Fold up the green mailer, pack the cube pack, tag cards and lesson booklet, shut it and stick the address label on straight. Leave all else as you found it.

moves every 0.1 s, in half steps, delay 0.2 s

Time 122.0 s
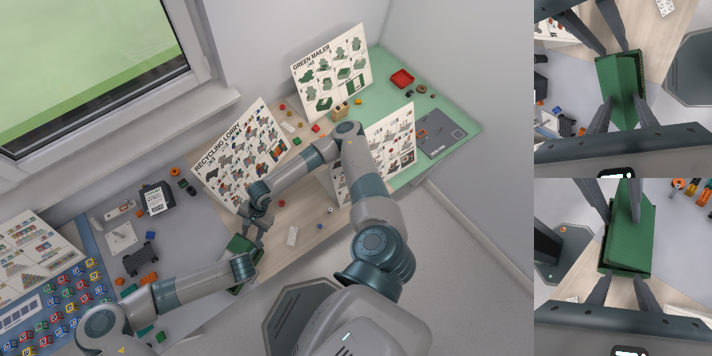C566 R466783315477590464417500555050e556706377 L456773289474595517579531448046e404676242

L511534490492500490500
L511536490483500474512
L511534490477500464500
L508528493476500460500
L505524496480500467500
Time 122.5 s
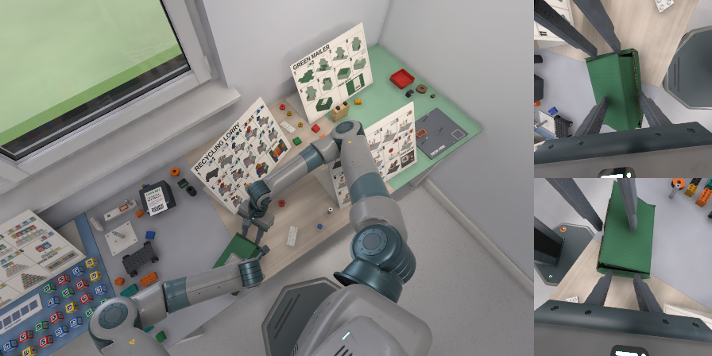C566 R466783315477590464417500555050e556706377 L458779287478597514581526447070e403680241

L504520499485500475500
hold
hold
hold
L499502498499500498500
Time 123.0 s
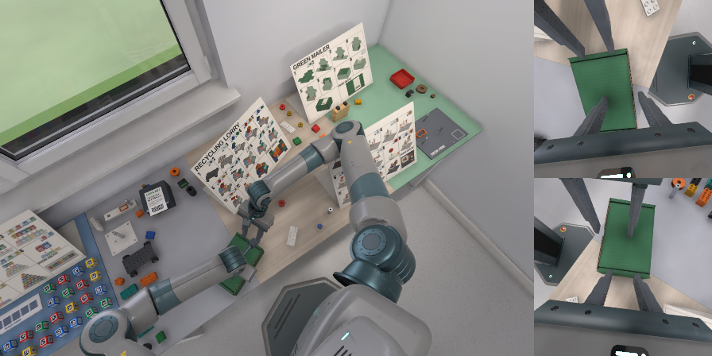C566 R466783315477590464417500555050e556706377 L459783286496600502583505445070e401682236

hold
hold
hold
Re489492504
Re480478509
Re474462515
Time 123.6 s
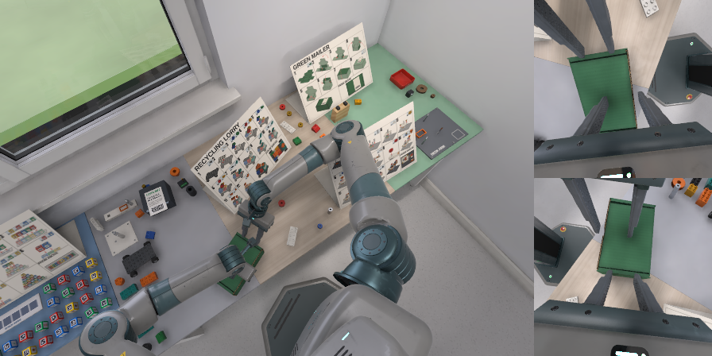C566 R466783315477590464417500555050e556706377 L459783286497600502584504445070e401682236

Re470454517
Re465450516
Re463448515
Re460448514
Re460448512
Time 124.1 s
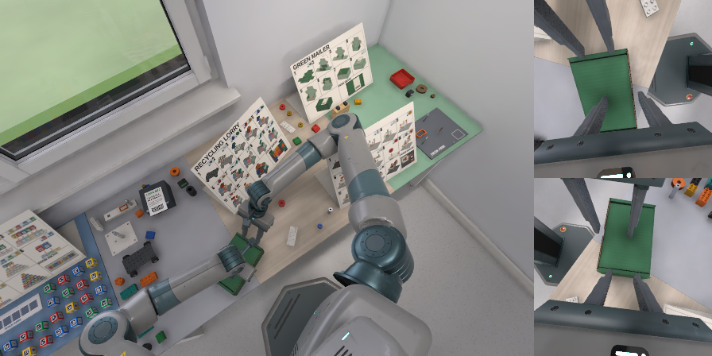C566 R466783315476590464417500555050e551696381 L459783286497600502584504445070e400682236

Re457446511
Re456446509
Re454444507
Re451446504
Re454456501
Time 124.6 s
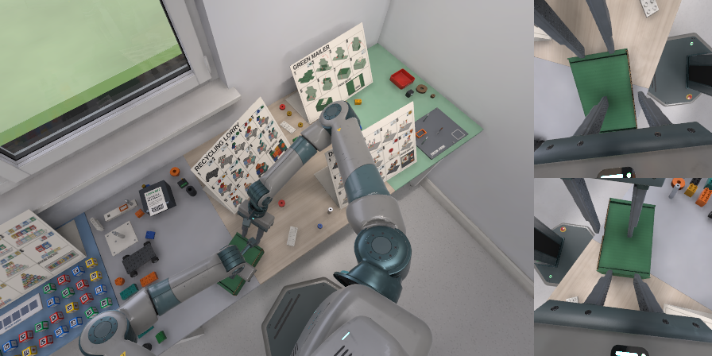C566 R466783315476590464417500555050e544685383 L459783286497600502584504445070e400682236

hold
hold
hold
hold
R506482504496510493496 L475470502505504502497
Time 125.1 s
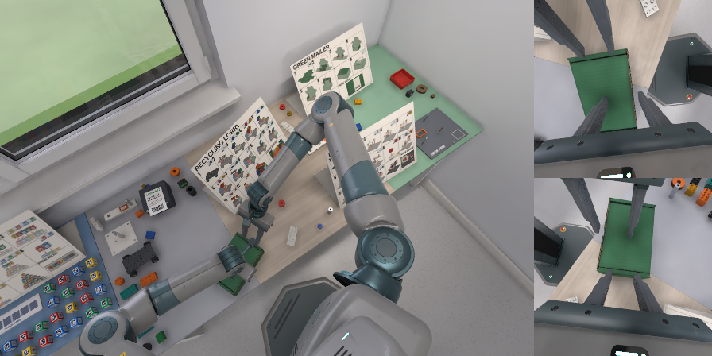C566 R466783315476590464417500555050e539679384 L459783286497600502583504445070e400682236

R510458511487522487489 L447440512509508507493e474440475
R508450510476540479500 L407422536518514515500e470420468
R499454504466554474492 L382428562524520521495e471422466
R493470498459564468500 L364444583530524526500e475440464
R485480499455568467492 L353458595533526527495
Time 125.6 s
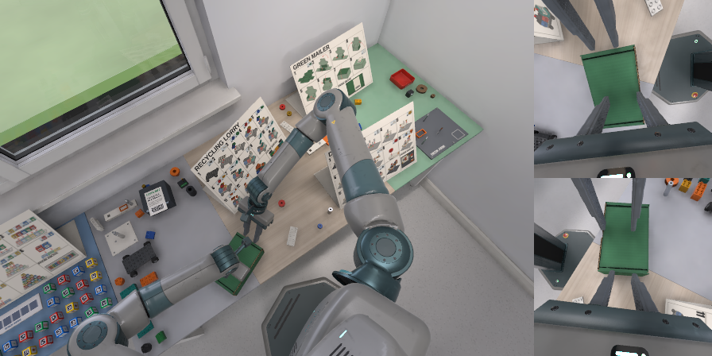C566 R467778317478589460425511565031e544676384 L450775290493599508580511442058e397672232

R481484500454570465500 L350468598533526527500
R479486501454570465492e516518499 L348476599533526529495
R477486500455570467500e516518499 L348486599533526529500
R475486500455570467494e516518499 L348494599533526529496
R473488503457570466500 L349504596533526529500
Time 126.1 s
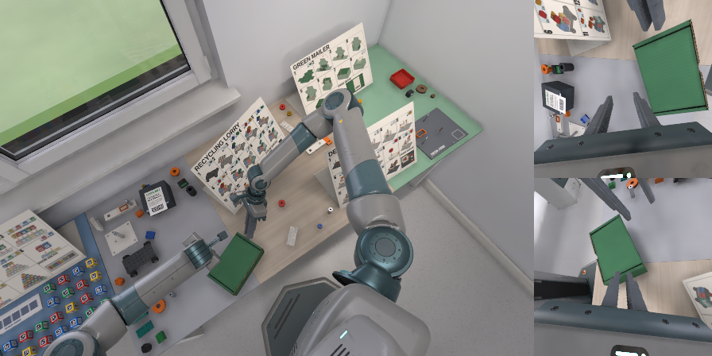C566 R464775317476580445468547582015e548678384 L421768309479593531565537434048e392667224

R470488506457570466492 L349512595533526529495e493542481
R471488508455568467500 L349520590533526529500e498558488
R471488508457566468500 L350526588533526527495e504570492
R479490507469548477500 L351534583533524527500e510588492
R488494502 L358536574532524525500e516596499
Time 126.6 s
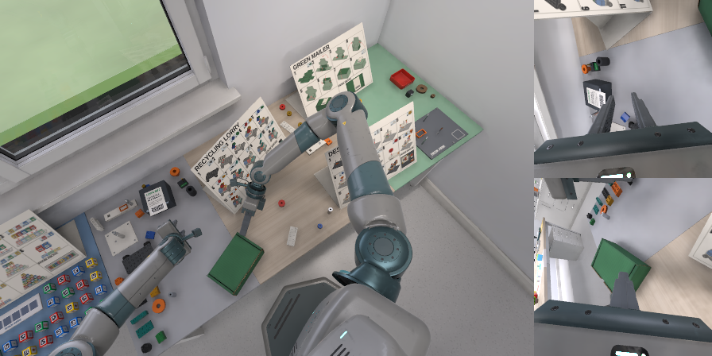C566 R458772318464568437520572567000e552682384 L391770328470579554544562435034e391674221

L399532550524516519500
L443518526515510512500
hold
hold
hold
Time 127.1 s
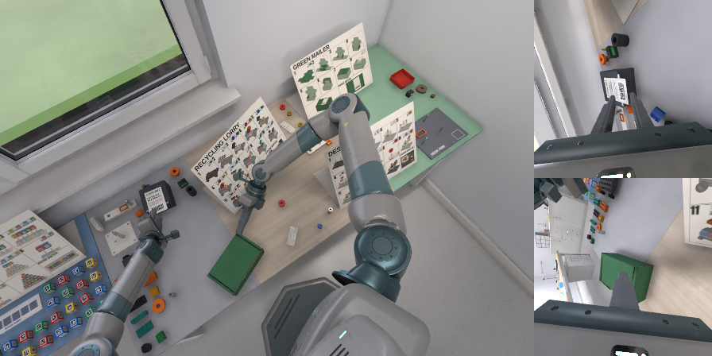C566 R456772319459565436536576554000e553683384 L369776340469565569527576441034e393687221

hold
hold
L498532513
L493558530
L492558543500502500500
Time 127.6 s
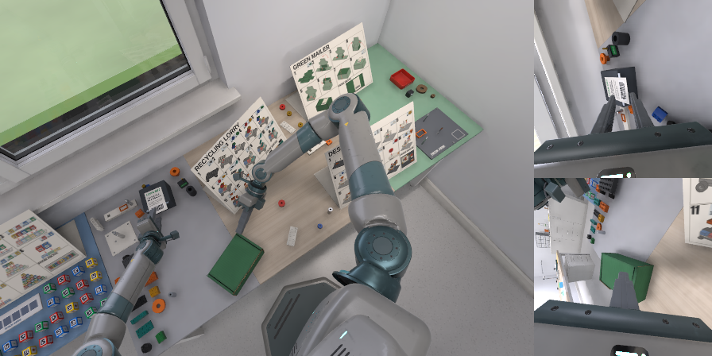C566 R456772319459565436535576554000e553683384 L368776341468564570527577442034e394688221

L485532543
L487506530
L493496515500500500478
L498488505
L497482503500498500486
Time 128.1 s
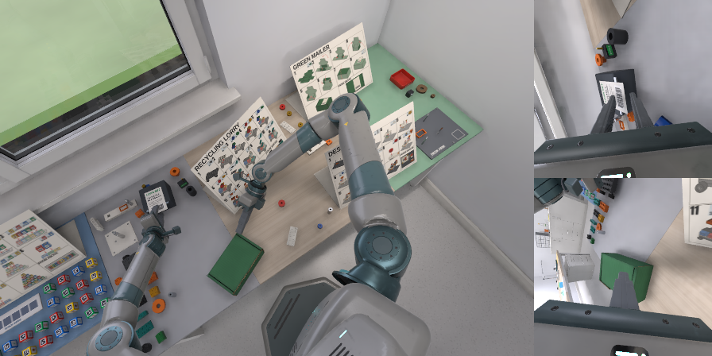C566 R456772319459565436535576554000e553683384 L366784348469564570526577441028e400693230

L496478506
L499494503
L501502497497500499500
L501504497
hold
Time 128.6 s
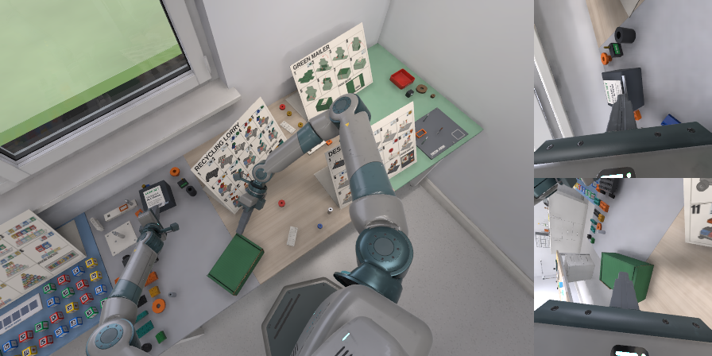C566 R456772319459565436535576554000e553683384 L366779349469564570526577442000e400690231

hold
hold
L499468503497500499500
L496432508495500498500
L498406507490500495500
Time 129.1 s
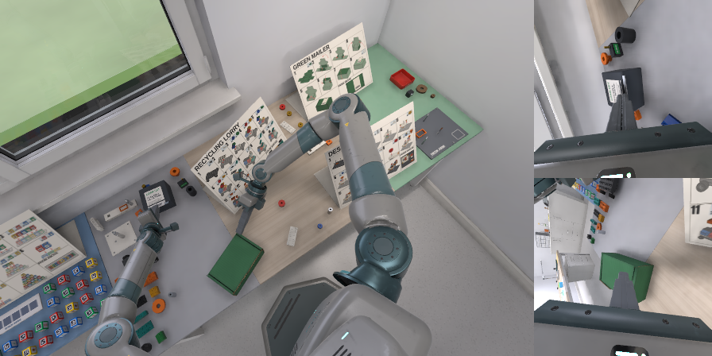C566 R456772319459565436535576554000e553683384 L365779349469564570526577442000e400689232

L504406499485500493500e520350563
Re500504500 L509414490482500491500e537342572
L519414475480496490500e538344555
L534416457478492491500e521364518
L560434441480488490500e495404480
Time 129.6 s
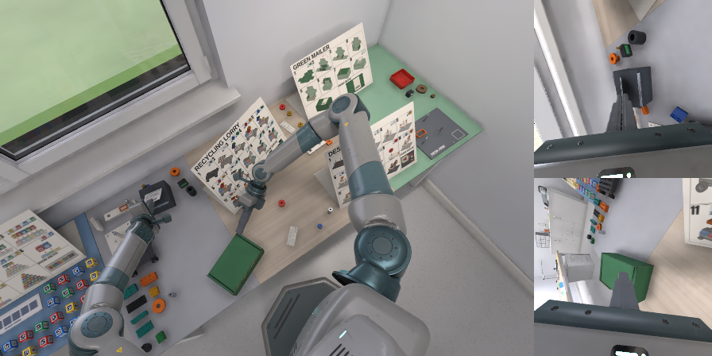C566 R456772319459565436535576554000e553683384 L366762351472571564529570435000e402663240

L587458432485486493500e472454450
L602476429489484493500e460496438
L614480427494480494500e460514440
L628480424494476494500e476504460
L640478420494472496500e492492484
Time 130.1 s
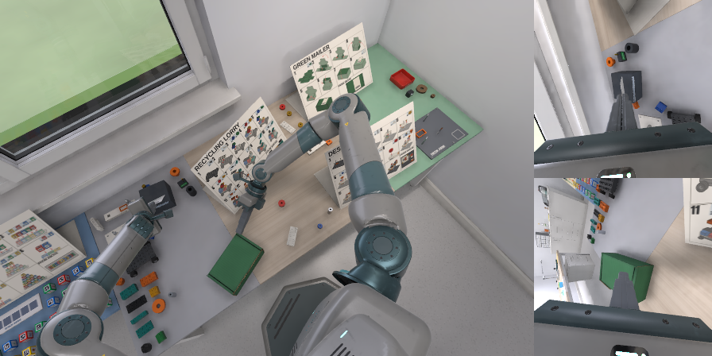C566 R456772319459565436535576554000e553683384 L379753340470578554538562432000e397651232

L647480418494472496500e506484506
L652484418494472496500
L652488418494472494500
L651494416494472494500e528498545
L651500416494470494500e534504556
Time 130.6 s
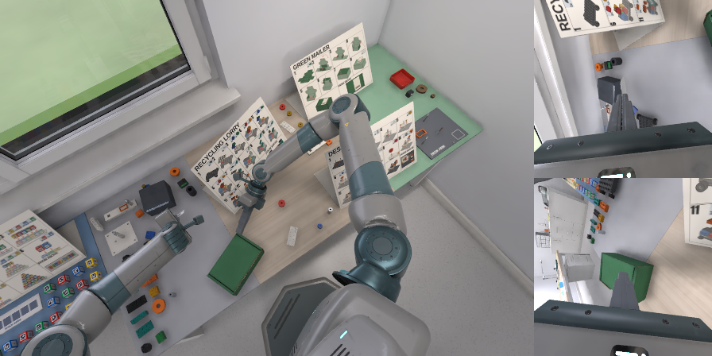C566 R456772319459565436535576554000e553683384 L406750325464581545552558438000e397649231

L651506416494470494500e542512566
L650512414494470494500e546524571
L650520412492472494500e555536578
L640526416494474494500e558546577
L603522437494480496500e543540557
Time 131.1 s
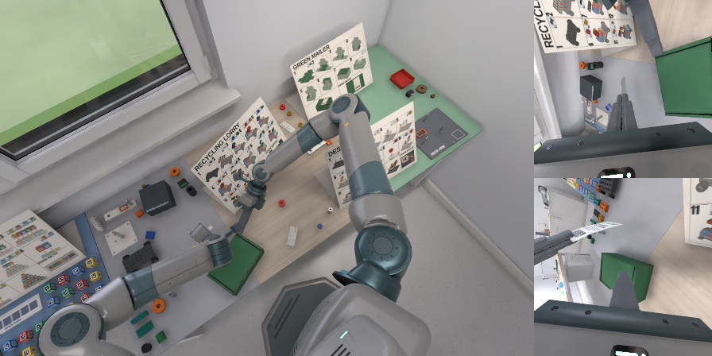C566 R456772319459565436535576554000e553683384 L435751309459585534566553447000e405651244

L560512465
hold
hold
hold
L501498497
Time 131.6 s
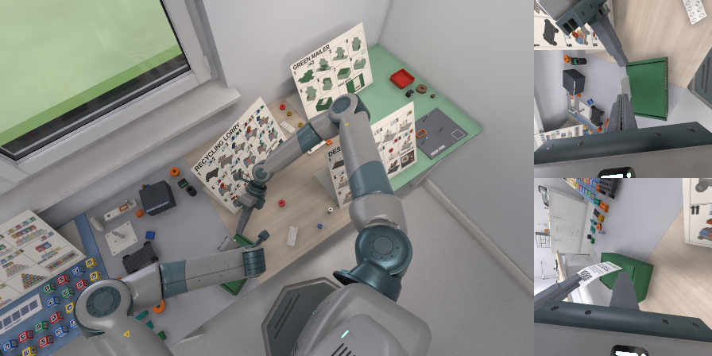C566 R456772319459565436535576554000e553683384 L451754300458587527573550453000e411656251

L503504497498500501500
L505514496496496501500
L504524494497496503500
L504526494
L511524490
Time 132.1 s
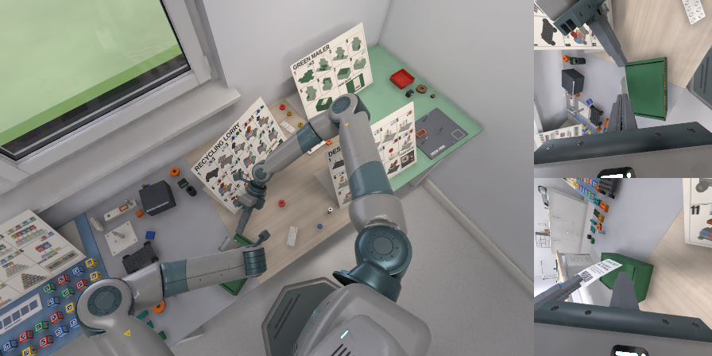C566 R456772319459565436535576554000e553683384 L451755299457587526573550453000e412657252

L524522483
R492502482 L534528476500500500500
R474512454499500503500 L541538471
R459524431 L541552471
R454532423e418524488 L538562474e517580513
